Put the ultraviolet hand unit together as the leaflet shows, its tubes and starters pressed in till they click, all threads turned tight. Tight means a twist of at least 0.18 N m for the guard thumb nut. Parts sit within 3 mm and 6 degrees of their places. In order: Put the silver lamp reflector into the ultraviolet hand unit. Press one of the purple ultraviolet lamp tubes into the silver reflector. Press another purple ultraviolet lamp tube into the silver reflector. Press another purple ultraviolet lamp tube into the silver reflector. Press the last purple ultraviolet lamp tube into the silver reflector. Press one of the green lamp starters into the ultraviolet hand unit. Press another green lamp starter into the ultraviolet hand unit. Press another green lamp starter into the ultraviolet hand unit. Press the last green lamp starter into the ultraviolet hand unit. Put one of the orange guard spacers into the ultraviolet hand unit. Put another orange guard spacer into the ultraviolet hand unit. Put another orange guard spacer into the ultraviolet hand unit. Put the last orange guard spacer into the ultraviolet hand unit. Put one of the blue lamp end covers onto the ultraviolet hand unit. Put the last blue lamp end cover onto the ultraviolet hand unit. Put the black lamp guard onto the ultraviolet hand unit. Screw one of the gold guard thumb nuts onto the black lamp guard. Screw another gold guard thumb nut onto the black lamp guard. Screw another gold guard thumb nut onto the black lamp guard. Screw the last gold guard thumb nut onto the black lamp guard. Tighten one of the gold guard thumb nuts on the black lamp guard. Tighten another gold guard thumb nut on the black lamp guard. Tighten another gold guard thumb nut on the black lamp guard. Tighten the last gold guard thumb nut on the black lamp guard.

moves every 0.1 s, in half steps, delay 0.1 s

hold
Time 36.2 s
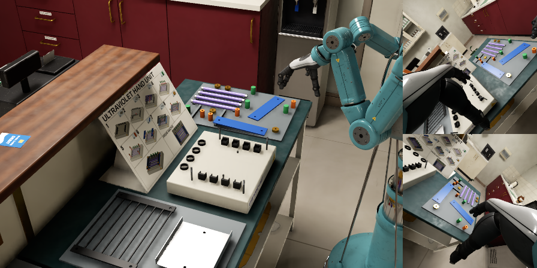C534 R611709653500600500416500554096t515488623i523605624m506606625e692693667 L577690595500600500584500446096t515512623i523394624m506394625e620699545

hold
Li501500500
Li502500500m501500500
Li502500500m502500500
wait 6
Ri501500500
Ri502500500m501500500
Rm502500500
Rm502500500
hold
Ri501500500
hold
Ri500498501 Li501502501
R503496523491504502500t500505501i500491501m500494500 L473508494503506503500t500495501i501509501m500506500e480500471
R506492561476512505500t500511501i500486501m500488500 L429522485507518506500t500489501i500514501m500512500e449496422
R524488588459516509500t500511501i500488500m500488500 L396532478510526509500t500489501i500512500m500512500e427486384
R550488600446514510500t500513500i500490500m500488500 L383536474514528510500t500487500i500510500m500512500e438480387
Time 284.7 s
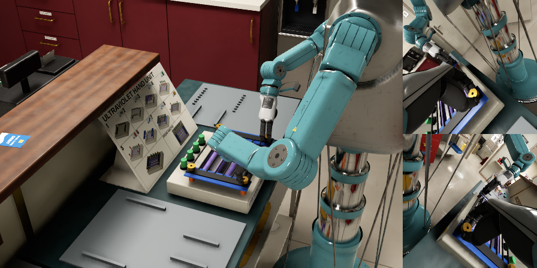C534 R554737597501600500455501411018t514531624i525564625m507565625e617674662 L528736539499600500437499422018t516468624i524435625m506436624e544665464

R501500496502622500500t503509498i498496499m500495499e609564386 L500502500498624500500t500489497
R500500498502624500500t502508498i499496499m500496499 L500502500498624500500
R500500498502610500500t502506498i500498499m500497499 L500500500498608500500t500492498i500504499m500503499
R500500500502566500500t500502500i500499500m500499500 L500500500498562500500t500498500i500501500m500501500
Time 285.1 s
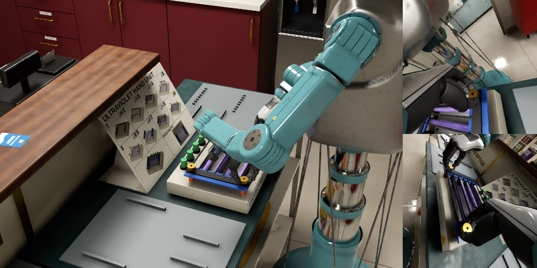C534 R554736597501600499403501476019t514530624i524564625m507565625e639686641 L529736539499600501400499499019t515469624i524435625m506436624e533667483

R500500500502508500500t500499500i500501500m500501500 L500500500498504500500t500501500i500499500m500499500
R500500498502442500500i500501500m500501500 L500500498500442500500i499498500m500498500
R500500498502398500500t500499500i500502500m500502500 L500502498502398500500t501501500
R500500502500380500500t500499500 L500500498502378500500i500499500
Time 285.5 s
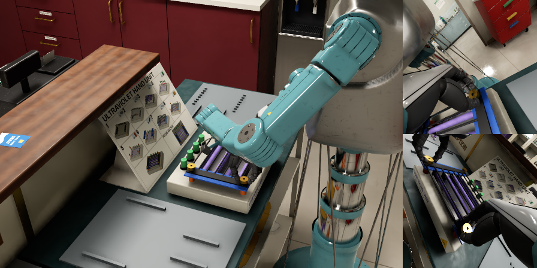C534 R554736596500600499401500487022t514528624i524565625m507566626e641687636 L529736539500600500400500510022t515471624i524434625m506435624e532667485

R499502504498376500500 L500500500500374500500
R499500506499378498500m500500499 L498498500502374500500t501499499m500501500
R499500506499382498500e387446545 L498498500502376500500i500501500
R498500501498384500500 L498498500502380499500
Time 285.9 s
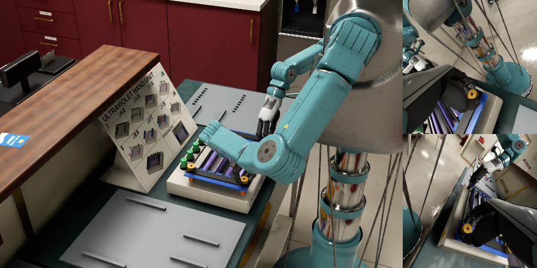C534 R554737597500600500445501416024t514527624i524566625m507567625e620674661 L529737539499600499428498431024t516472624i524433625m506434624e543666467

R499500498498384500500t500499500 L500498500504384499500
R498498500498388500500 L500496500504386501500
R498498500498390500500m500500501 L501496504504390501500
R499498498500388500500 L501496506504388501500m500502499e643560513
